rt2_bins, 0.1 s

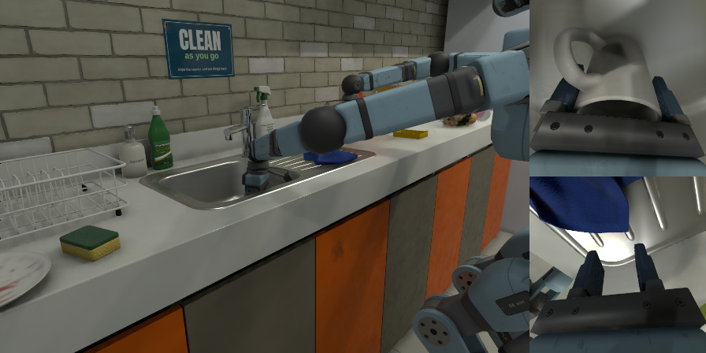R 623 41 1010, 0 0 -100, 93 -37 0, 42. L 694 473 828, 8 4 -100, -50 86 0, 79. Camera -126 1160 1228, 72 -64 -28, -67 -74 -4

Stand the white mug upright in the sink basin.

0 128 128 128 127 129 127 149 128 128 128 128 128 128 56
